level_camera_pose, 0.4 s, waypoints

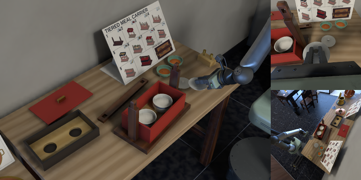R 298 923 1088, -60 59 53, 66 -1 75, 15. Base. Camera 1849, 1 67 74, 100 -1 0
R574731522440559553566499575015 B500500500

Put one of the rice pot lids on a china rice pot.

R559724505430559540549499587000
